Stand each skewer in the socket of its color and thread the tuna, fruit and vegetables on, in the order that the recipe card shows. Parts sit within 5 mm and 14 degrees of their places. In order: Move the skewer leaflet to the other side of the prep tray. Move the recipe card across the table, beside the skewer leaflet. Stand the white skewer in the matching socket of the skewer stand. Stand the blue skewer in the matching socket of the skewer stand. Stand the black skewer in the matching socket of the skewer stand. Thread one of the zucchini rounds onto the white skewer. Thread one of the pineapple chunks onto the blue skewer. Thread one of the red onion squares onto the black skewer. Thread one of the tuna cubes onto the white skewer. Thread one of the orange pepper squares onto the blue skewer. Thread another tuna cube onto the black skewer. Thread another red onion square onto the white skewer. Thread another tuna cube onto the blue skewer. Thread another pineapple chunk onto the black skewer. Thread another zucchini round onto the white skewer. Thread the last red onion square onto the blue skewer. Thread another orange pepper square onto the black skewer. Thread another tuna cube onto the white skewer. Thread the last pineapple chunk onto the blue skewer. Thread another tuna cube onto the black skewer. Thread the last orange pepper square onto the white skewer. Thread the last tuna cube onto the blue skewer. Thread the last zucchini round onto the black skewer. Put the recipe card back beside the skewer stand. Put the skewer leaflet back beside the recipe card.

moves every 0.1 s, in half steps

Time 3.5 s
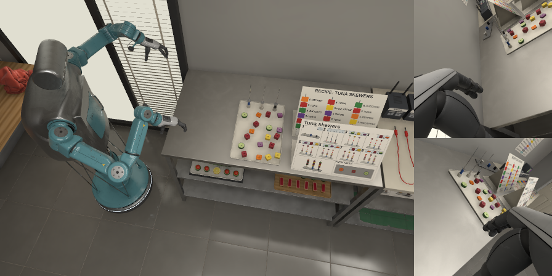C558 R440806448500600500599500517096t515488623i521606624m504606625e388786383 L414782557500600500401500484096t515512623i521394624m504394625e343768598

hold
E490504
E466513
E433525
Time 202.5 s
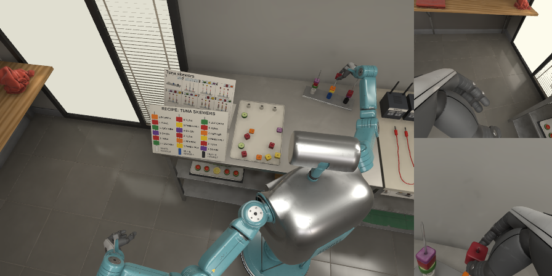C558 R672810533460589520544499590013t515526624i515563626m506545563e675794434 L410776312541567561590458486036t515479625i521428626m504428625e476767269

R500582500
R500582500
R500576500
R500552500
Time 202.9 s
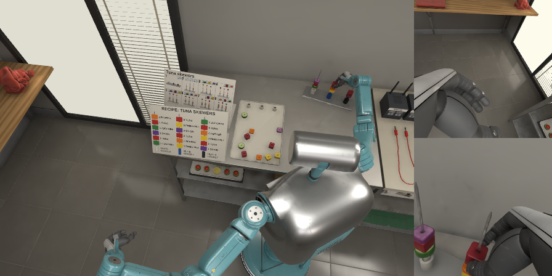C558 R672828533460589520544499590013t515526624i515563626m506545563e674801431 L410776312541567561590458486036t515479625i521428626m504428625e476767269

R500524498
R500506500
hold
R500500500
hold
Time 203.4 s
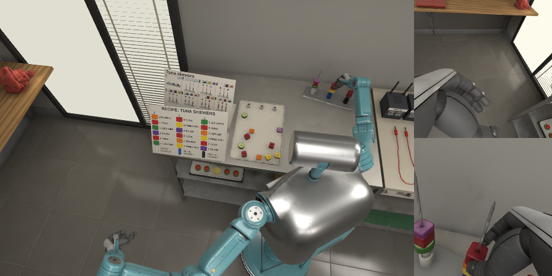C558 R672830533460589520544499590013t515526624i515563626m506545563e673802430 L410776312541567561590458486036t515479625i521428626m504428625e476767269

hold
R500498500t501507499i501494499
Rt501500500i500499500
R500496500t500499500i500501500
R500494500t500498500i500501500
R500482500t500498500i500502500
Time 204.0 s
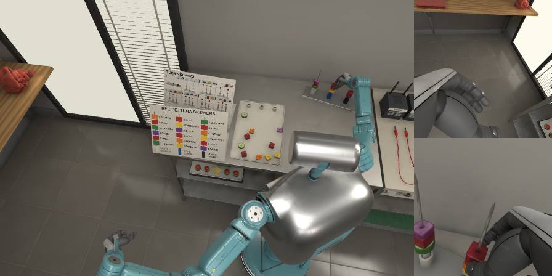C558 R672829533460589520544499590015t516525625i515565626m506545563e674802430 L410776312541567561590458486036t515479625i521428626m504428625e476767269

R500466500t500498500i500502500
R500438500t500494499i500508499m500500502
R500412500t500495500m500499507
R500396502t500498500m500498508
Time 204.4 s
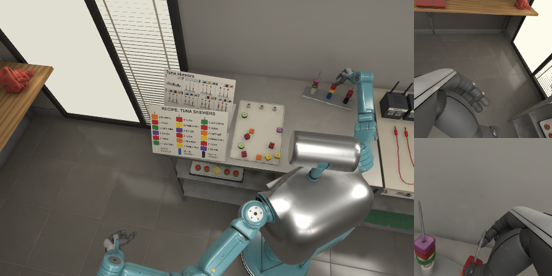C558 R672817533460589521544499590024t515520624i515572625m506544566e675798432 L410776312541567561590458486036t515479625i521428626m504428625e476767269

R496396499m500499507
R479422487498496502500t500498500i500503500m500500504
R459456473498490502500m500501503
R436494459499486504500
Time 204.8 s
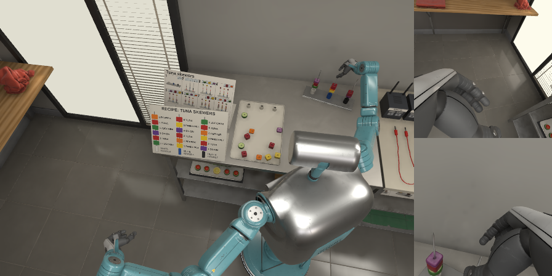C558 R669801531459589519542500591026t515519624i515575625m506543573e676792435 L410776312541567561590458486036t515479625i521428626m504428625e476767269

R418522450499482506500
R411534445499480506500
R409536445501480506500
R409536445499482506500
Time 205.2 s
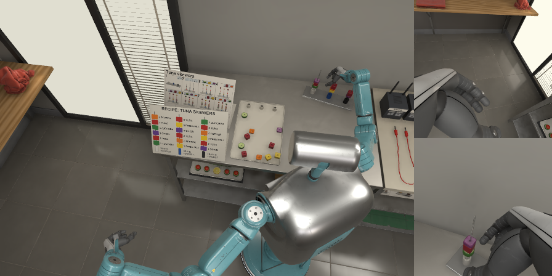C558 R649806519454588514529500596028t515517624i515576625m506544574e675803428 L410776312541567561590458486036t515479625i521428626m504428625e476767269

R409536443499482506500
R411534443499480506500
R411534445499480506500
R413534444499480506500
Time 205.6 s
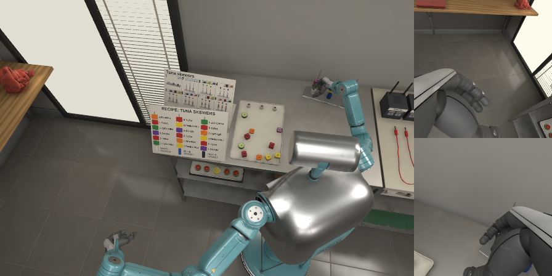C558 R632812508449586508518501598028t515517624i515576625m506544574e671813422 L410776312541567561590458486036t515479625i521428626m504428625e476767269

R413534442499480506500
R418534437499480506500
R423534432499482506500
R430536425499482506500
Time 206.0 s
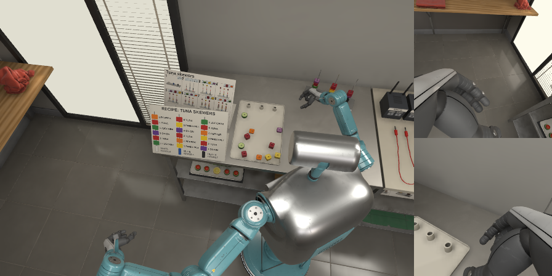C558 R614819495445584500504502600028t515517624i515576625m506544574e667820415 L410776312541567561590458486036t515479625i521428626m504428625e476767269

R435534420499480506500
R440534415499480504500
R446534412499482504500
R447534410499482506500
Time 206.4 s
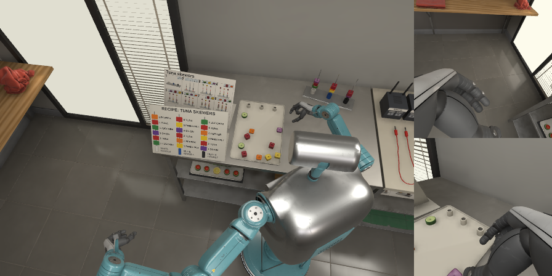C558 R601826478443582493490502600028t515517624i515576625m506544574e666827404 L410776312541567561590458486036t515479625i521428626m504428625e476767269

R447534410499480506500
R447534410501480506500
R447534408501480504500
R447534408499482504500
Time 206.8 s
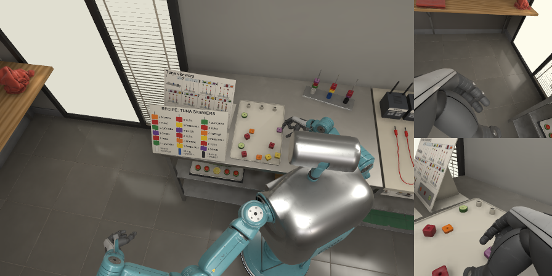C558 R588834456441579484475501597028t515517624i515576625m506544574e665831391 L410776312541567561590458486036t515479625i521428626m504428625e476767269

R447534410499482506500
R450534413499482506500
R453530419499482504500
R465524439499486504500
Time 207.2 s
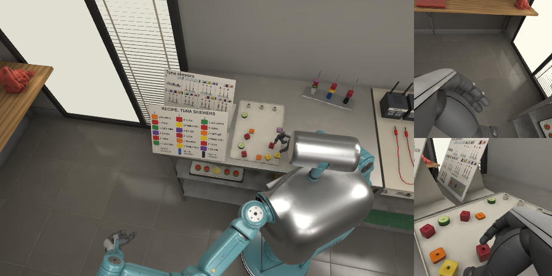C558 R578841437441577476463500593028t515517624i515576625m506544574e663833379 L410776312541567561590458486036t515479625i521428626m504428625e476767269

R479514461
R491506481
R497502494500498500500
hold
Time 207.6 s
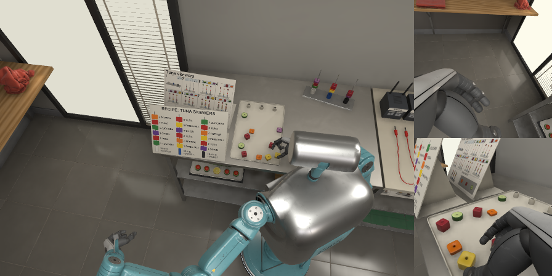C558 R575843432441576474460500592028t515517624i515576625m506544574e663833376 L410776312541567561590458486036t515479625i521428626m504428625e476767269

hold
hold
R480510500500498500500
R460520501500496498500
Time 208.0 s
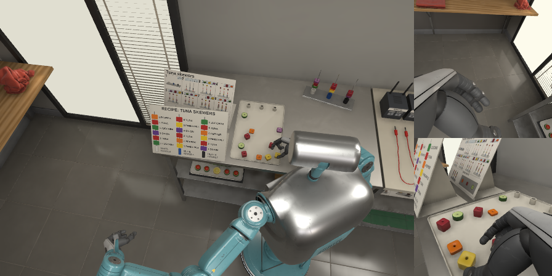C558 R573844432441576474459500591028t515517624i515576625m506544574e662834376 L410776312541567561590458486036t515479625i521428626m504428625e476767269

R458526501
R470526501500500500500
R486532499
R496536499t500504500i500498500
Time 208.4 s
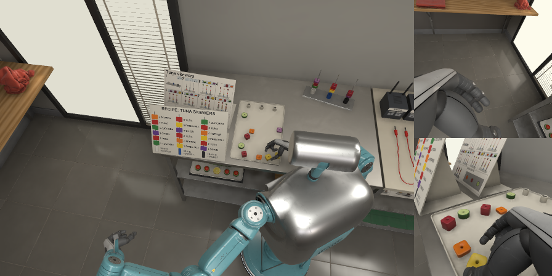C558 R567849432442577473458500591028t515517624i515576625m506544574e657835377 L410776312541567561590458486036t515479625i521428626m504428625e476767269

R500536500t500509500i500492500
R500528500t500512500i500489500
R500514500t500501500i500499500
Rt500505499i500495499m500500499
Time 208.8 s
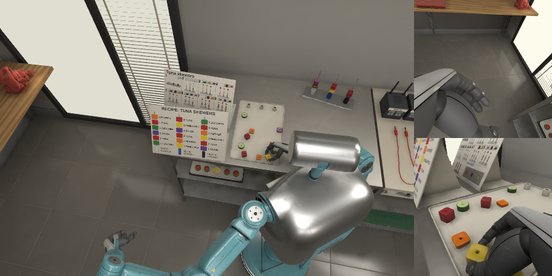C558 R567855432442577473458500591016t515526625i515569625m506544574e658835375 L410776312541567561590458486036t515479625i521428626m504428625e476767269

Rt500509498i501491498m500500497
R500500500t501513497i502488497
Rm500500497
Ri501489497m500500497
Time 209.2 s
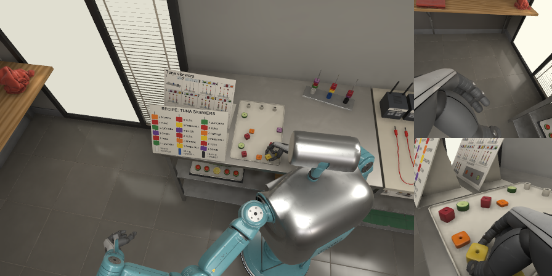C558 R567855432442577473458500591013t515527624i516567625m506544571e658835375 L410776312541567561590458486036t515479625i521428626m504428625e476767269

Ri501490498m500500497
R500492500m500500497
R500478500m500500497
R509460505
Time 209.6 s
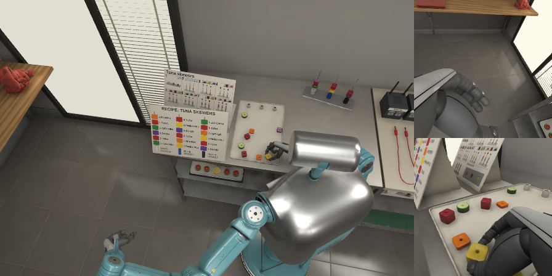C558 R567853432442577473458500591013t515528624i516567625m507544567e657835375 L410776312541567561590458486036t515479625i521428626m504428625e476767269

R522446512500504500500i501489497m500500497e502500512
R545446524500508500500
R570456540500512500500
R589464553500516500500m500501498
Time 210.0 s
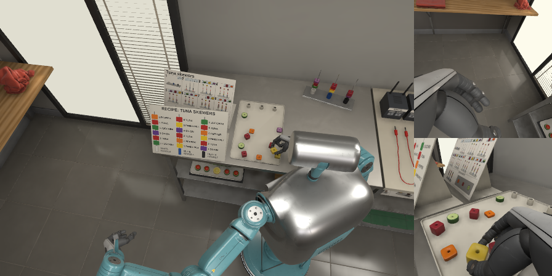C558 R573844436441577476462500592013t515528624i516567625m507544564e662834378 L410776312541567561590458486036t515479625i521428626m504428625e476767269

R595466556500518500500
R595468556500518500500
R593468556500518500500
R593466556500518500500
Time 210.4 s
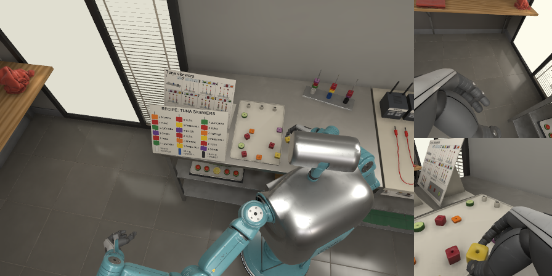C558 R596836450438577484476500597013t515528624i516567625m507545563e673829381 L410776312541567561590458486036t515479625i521428626m504428625e476767269

R593466556500518500500e534478510
R593468556500518500500e530480511
R593468555500518500500e529480513
R593468555500518500500e529476517
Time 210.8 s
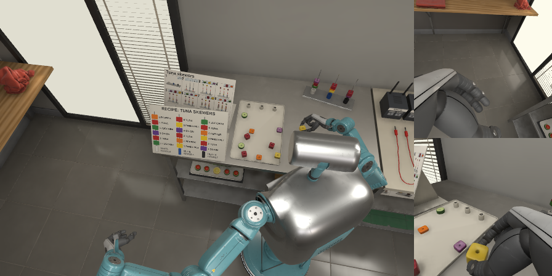C558 R615829462436576492488500599013t515528624i516567625m507545563e680824383 L410776312541567562590458486036t515479625i521428626m504428625e476767269

R593468556500518500500e526478520
R593468556500518500500e522478522
R593466556500518500500e521478525
R593466556500518498500
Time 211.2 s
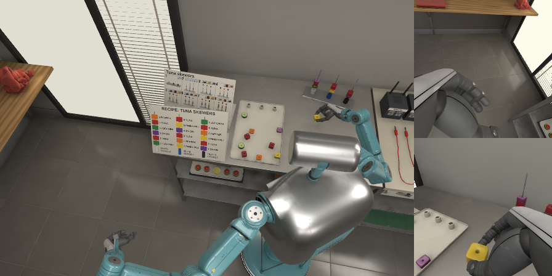C558 R633823472435576500500500600013t515528624i516567625m507545563e685819387 L410776312541567561590458486036t515479625i521428626m504428625e476767269

R593466555500518498500
R593466555500518500500
R593468556500518500500
R593468556502518500500
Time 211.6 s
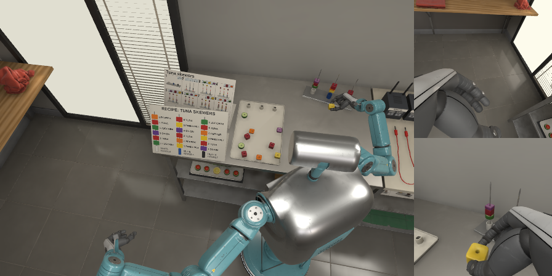C558 R652816484436576507512501599013t515528624i516567625m507545563e690813394 L410776312541567561590458486036t515479625i521428626m504428625e476767269

R593466556502518498500
R591466555500518500500
R593466555500518500500
R593468556500518498500
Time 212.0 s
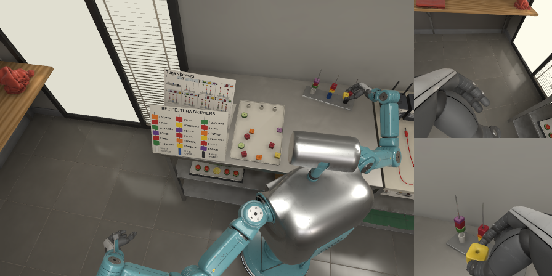C558 R672808497437576515525501597013t515528624i516567625m507545563e694805402 L410776312541567561590458486036t515479625i521428626m504428625e476767269

R591468557502518498500
R589468555502518498500
R587470554500518500500
R573474546500516500500
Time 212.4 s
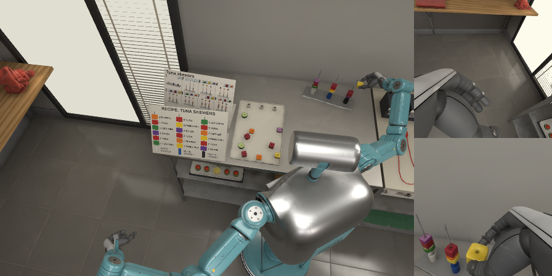C558 R694801510439576524538501593013t515528624i516567625m507545563e696793412 L410776312541567561590458486036t515479625i521428626m504428625e476767269

R552482531500512498500
R529490517502508498500
R512496508
hold
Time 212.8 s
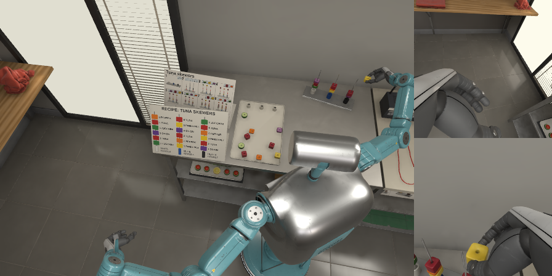C558 R701798514441576528543500590013t515528624i516567625m507545563e697787415 L410776312541567561590458486036t515479625i521428626m504428625e476767269

hold
R500502500
R496502503
R481504518
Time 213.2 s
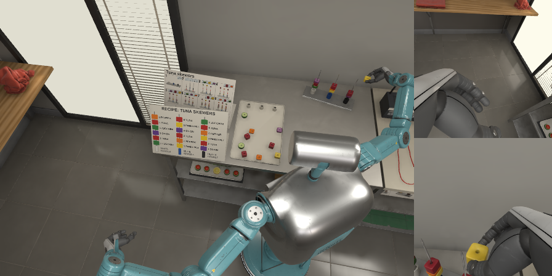C558 R701798515442576528543500590013t515528624i516567625m507545563e697787415 L410776312541567561590458486036t515479625i521428626m504428625e476767269

R465504533500500498500
R463506533
R470506526
R484510513
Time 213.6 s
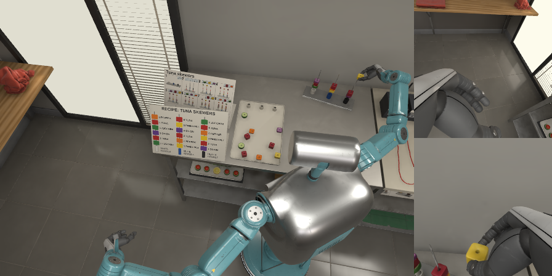C558 R694800521442577527543500590013t515528624i516567625m507545563e695785419 L410776312541567561590458486036t515479625i521428626m504428625e476767269

R495514505
R500520500
R500526500
R500544500e499516492
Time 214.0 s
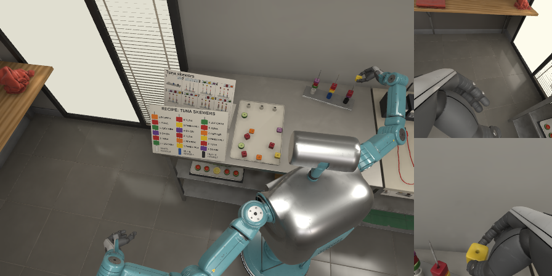C558 R694804522442577528543500590013t515528624i516567625m507545563e695787418 L410776312541567561590458486036t515479625i521428626m504428625e476767269

R500564500
R500574500
R500576500
R500576500
